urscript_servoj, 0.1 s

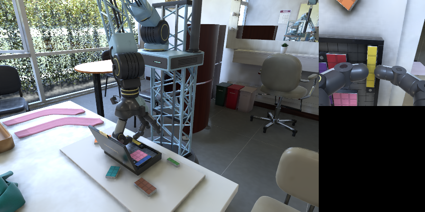R joints -16 51 31 109 -46 34 -108, 533 406 42, 0 0 -100, -99 -11 0, 8, tips 0 -17 158, 30 111 168, 0 14 160, -30 111 167. Torso joints 563. Base. Camera 887 933 438, -63 -68 -38, -74 68 1
servoj([-0.2858, 0.8930, 0.5455, 1.9005, -0.8109, 0.5867, -1.8819])
rq_move(242)
set_thumb([0.000, -0.017, 0.158])
set_index([0.030, 0.111, 0.168])
set_middle([0.000, 0.014, 0.160])
set_ring([-0.030, 0.111, 0.167])
set_torso([0.563])
set_base([0.000, 0.000, 0.0000])

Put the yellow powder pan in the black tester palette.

servoj([-0.2862, 0.8926, 0.5452, 1.9014, -0.8112, 0.5858, -1.8812])
rq_move(255)
set_thumb([0.000, -0.016, 0.157])
set_index([0.030, 0.112, 0.167])
set_middle([0.000, 0.011, 0.158])
set_ring([-0.030, 0.111, 0.168])
